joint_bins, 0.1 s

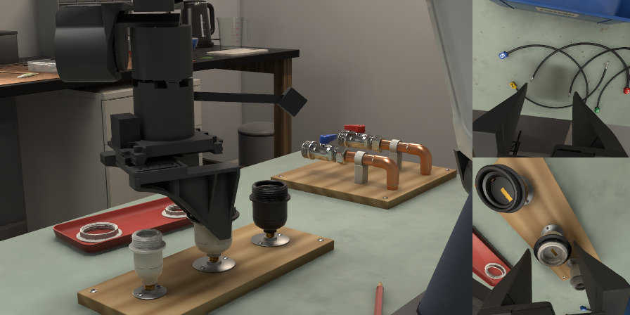R joints 39 16 99 64 91 -28, 308 -124 63, 1 0 -100, -92 38 -1, 70. L joints 1 27 73 82 89 -3, 399 296 113, -4 -1 -100, 6 100 -1, 75. Camera -159 357 288, 65 -73 -24, -75 -66 -2

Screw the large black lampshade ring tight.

132 122 136 127 128 87 237 128 128 128 128 128 128 255
